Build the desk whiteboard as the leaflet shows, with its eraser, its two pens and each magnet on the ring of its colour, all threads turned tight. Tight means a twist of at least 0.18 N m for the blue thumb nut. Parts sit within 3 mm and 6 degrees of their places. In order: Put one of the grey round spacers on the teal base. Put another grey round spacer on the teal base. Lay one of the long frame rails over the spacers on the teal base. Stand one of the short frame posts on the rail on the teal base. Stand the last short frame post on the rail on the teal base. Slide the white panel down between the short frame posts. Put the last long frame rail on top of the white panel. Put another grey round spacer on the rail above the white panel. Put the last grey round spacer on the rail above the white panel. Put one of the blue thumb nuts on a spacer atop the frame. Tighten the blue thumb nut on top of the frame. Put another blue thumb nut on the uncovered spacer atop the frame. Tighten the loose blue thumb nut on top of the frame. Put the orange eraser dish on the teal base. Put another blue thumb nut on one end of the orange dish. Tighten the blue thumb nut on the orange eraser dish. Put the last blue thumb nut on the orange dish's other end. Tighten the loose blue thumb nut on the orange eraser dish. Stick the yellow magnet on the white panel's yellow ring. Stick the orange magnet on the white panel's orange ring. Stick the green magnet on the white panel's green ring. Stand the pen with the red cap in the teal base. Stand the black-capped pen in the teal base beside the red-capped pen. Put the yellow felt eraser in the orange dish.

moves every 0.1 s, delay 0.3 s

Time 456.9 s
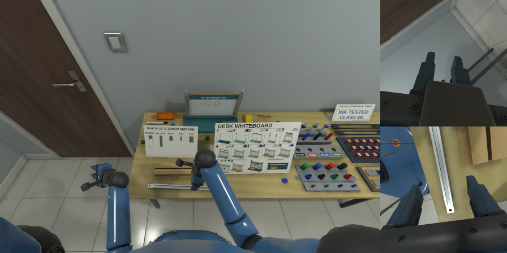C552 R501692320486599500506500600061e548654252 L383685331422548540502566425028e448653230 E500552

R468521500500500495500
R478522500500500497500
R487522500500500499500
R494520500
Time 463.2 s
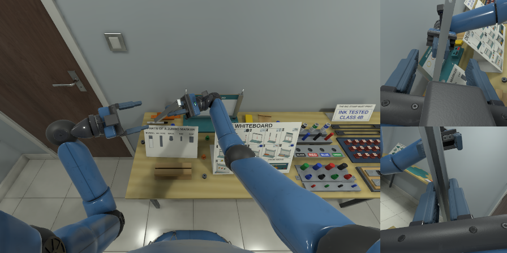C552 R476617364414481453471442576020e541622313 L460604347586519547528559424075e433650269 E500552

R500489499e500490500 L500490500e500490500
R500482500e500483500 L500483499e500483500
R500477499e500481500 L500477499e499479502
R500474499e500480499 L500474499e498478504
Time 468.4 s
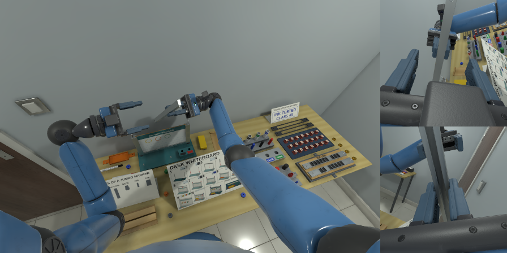C552 R476617364414481453471441576020e541622313 L460605349586519547529558424075e434650269 E500552

L513528526
L514521521
L516514517
L516507512
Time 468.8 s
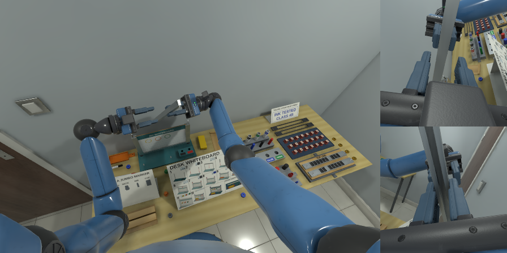C552 R476617363414481453471441576020e540622313 L466619361586519547528558424040e436650269 E500552

L513503508
L507501504
hold
hold
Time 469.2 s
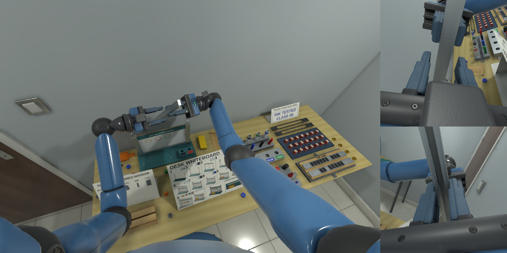C552 R476617364414481453471441576020e541622313 L472626368586519547528558424040e439650271 E500552

L499499499500500499470
hold
hold
hold
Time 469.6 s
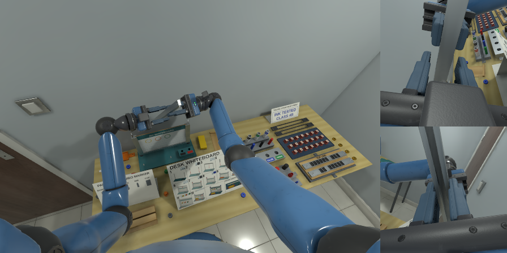C552 R476617364414481453471441576020e540622313 L475626370586519547528558424040e439650272 E500552

hold
hold
hold
hold
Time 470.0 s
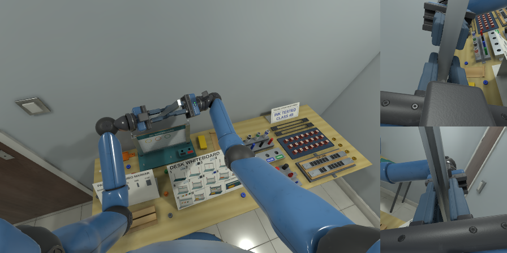C552 R476617364414481453471441576020e541622313 L475626370586519547529558424020e439650272 E500552

hold
hold
L501500499
hold
hold
R500499500500500500525 L500499499
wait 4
R500500499 L500499499
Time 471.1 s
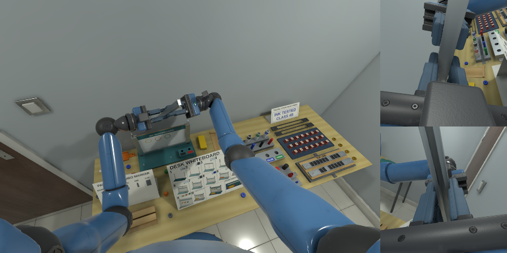C552 R476617364414481452471442576020e541621313 L475626370586518547529558424020e439650272 E500552

hold
hold
hold
hold
R512502506 L489496493
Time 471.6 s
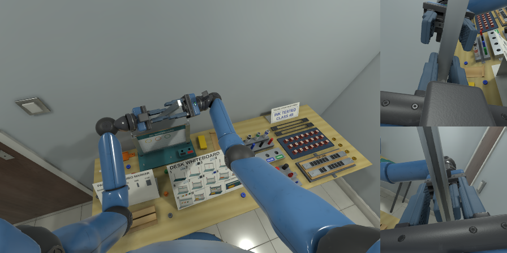C552 R476617364414481453471442576045e541621313 L475626370586519547529558424020e439650272 E500552

R523505513 L478494487
R526506514 L476494489498500501500
R522505512500501499500 L480495495495500501500
R515507512498503498500 L485498503492500502500
R508510511497505496500 L490502512489500503500
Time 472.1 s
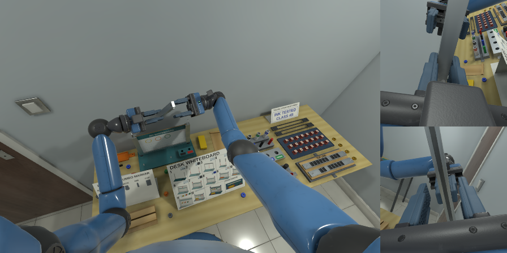C552 R483618367414481453471442576045e543618316 L468625366586519547529558424020e438650270 E500552

R503511508496505497500 L495506521486499504500
R501511504496504499500 L499510527484498504500
R500507502 L503514529483497505500
R500503500499501500500 L505516528482497506500
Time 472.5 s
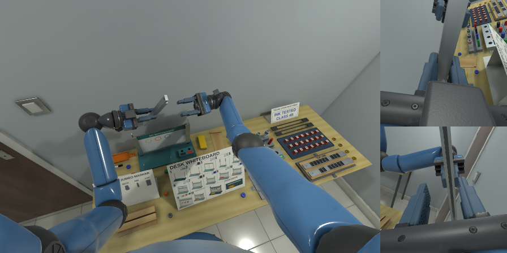C552 R488622372412482457473444579045e547614320 L463625368585527545527550418020e434648276 E500552

L507518527483496507500
L508519525484495508500
L509521523484495509500
L509523521484495509500
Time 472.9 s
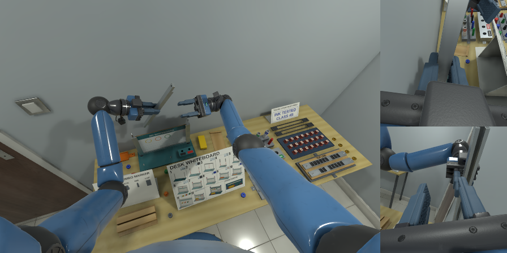C552 R489625373410481461475448582045e547615319 L464632382580547537527526407020e433641289 E500552

L509525518485495510500
L509526516486495511500
L508526513487495513500
L507526510489496514500
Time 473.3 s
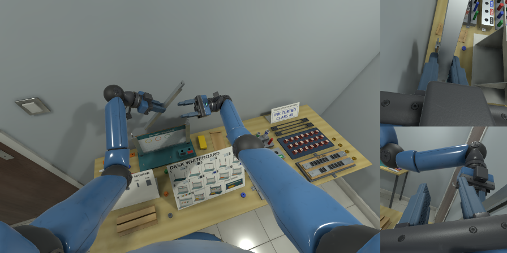C552 R488625373410481461476448582045e547615319 L468642392570565528532506406020e436634301 E500552

R501499499 L505526507490496514500
L503526505490496515500
L500525504491496516500
L497523503493497517500
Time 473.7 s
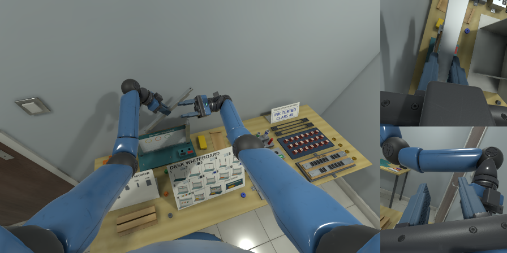C552 R489625373410481461475448582045e547615319 L472655398554582518538495408020e442627309 E500552

L493520502494498517500
L491516501495499516500
L490512501497499514500
L490508501498499512500
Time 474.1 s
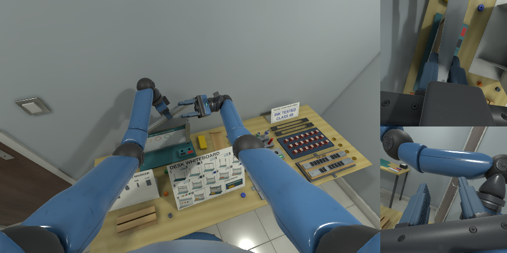C552 R489625373410481461476448582045e547615319 L471666400530595509545494411020e448621315 E500552

L492504501498500510500
L493502500498500507500
L496500500499500504500
hold
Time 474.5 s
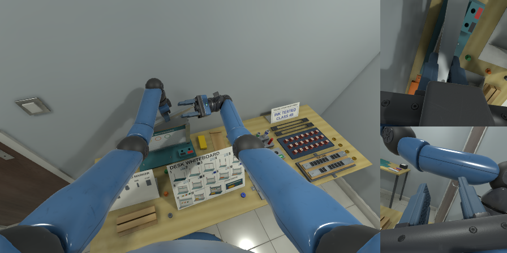C552 R489625373410481461475448582045e547615319 L467672401510599504547499412020e452616318 E500552

hold
hold
L493503495500504501500
L486507491499509502500
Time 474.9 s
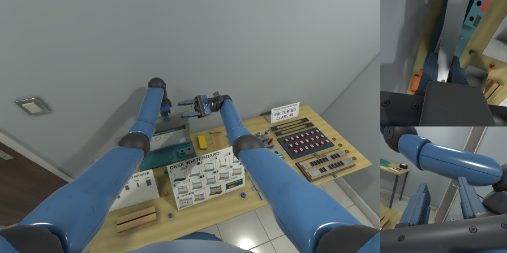C552 R489625373410481461475448582045e547615319 L465672401505600502547500412020e453613320 E500552

L484510490499510503500
L485509490499509503500
L489511492499507502500
L493512495500505501500
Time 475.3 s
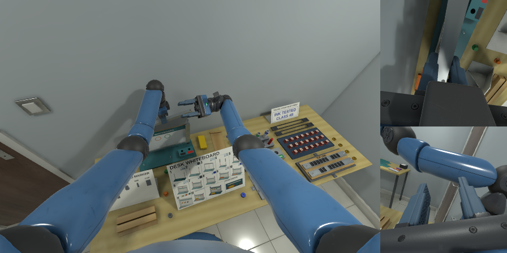C552 R489625373410481461476448582045e547615319 L461674399503600501539500408020e452616318 E500552

L496513497
L499511499
L500505499
L500500500
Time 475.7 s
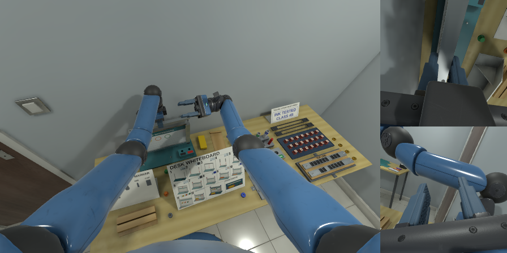C552 R489625373410481461475448582045e547615319 L457680396500600500530500405020e451619316 E500552

L500499500
hold
hold
L500500499501500501500
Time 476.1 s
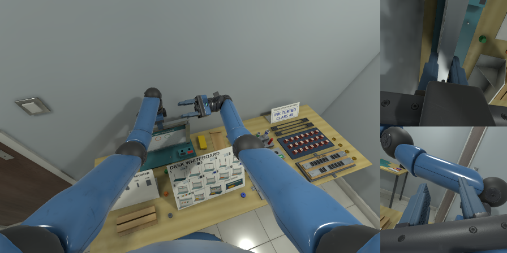C552 R489625373410481461475448582045e547615319 L457683396500600501530500405020e450620315 E500552

L501501499501500502500
L501502499501500503500
L500503499502500503500
L501504499502500502500
L501504499
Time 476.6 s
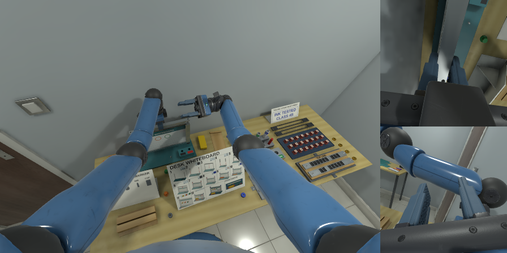C552 R489625373410481461475448582045e547615319 L457683396498600502530502405020e451620315 E500552

L500504499
L500505499
L500505499
L500504499
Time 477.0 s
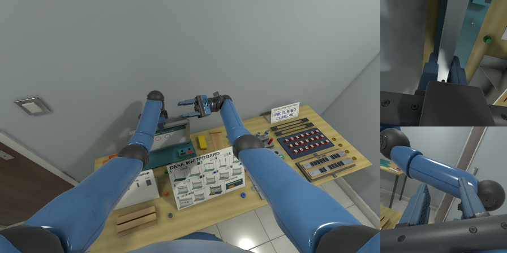C552 R489625373410481461475448582045e547615319 L457685396496600504530505405020e452622314 E500552

L500503499500500499500
L500502499499500498500
L500501500498500498500
L499501500498500498500
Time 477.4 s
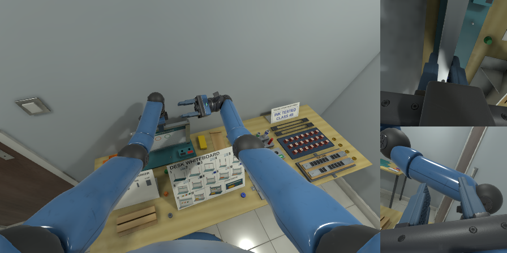C552 R489625373410481461475448582045e547615318 L457688395496600504530505405020e452622314 E500552

L499500500498500497500
hold
L500499500
hold
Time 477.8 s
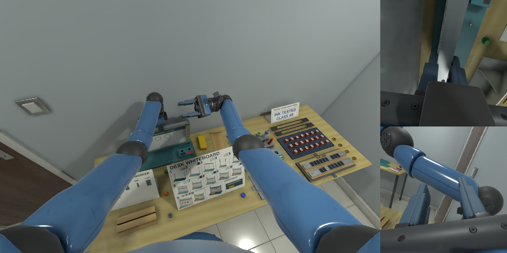C552 R489625373410481461475448582045e547615319 L457689396499600501530502405020e451619316 E500552

hold
hold
L500501500
L500503500
L500504500
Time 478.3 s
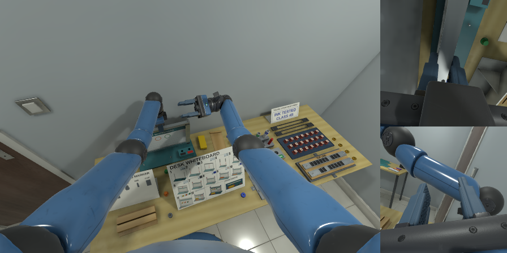C552 R489625373410481461475448582045e547615319 L457689396500600500530500405020e451618317 E500552

L500504500
L500504500
L500503500
L500499500
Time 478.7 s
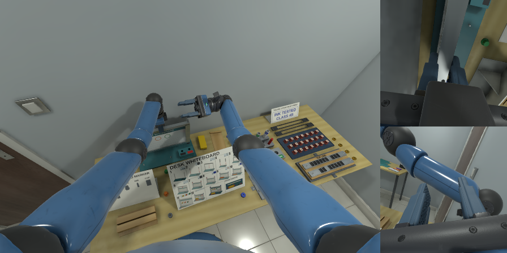C552 R489625373410481461475448582045e547615319 L457691396500600500530500405020e451618317 E500552

hold
hold
hold
hold
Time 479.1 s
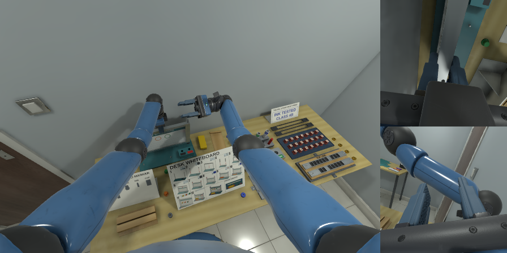C552 R489625373410481461475448582045e547615319 L457691396500600500530500405020e450617318 E500552

hold
L500499500500500500510
L500499500500500500508
hold
hold
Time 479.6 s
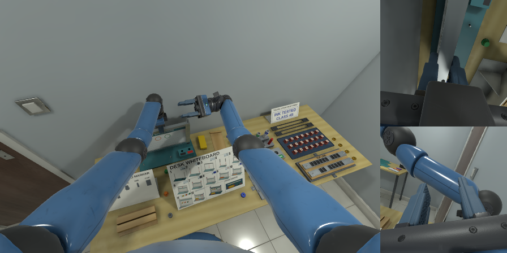C552 R489625373410481461475448582045e547615319 L457692396500600500530500405020e451617317 E500552

L500500499
hold
hold
hold
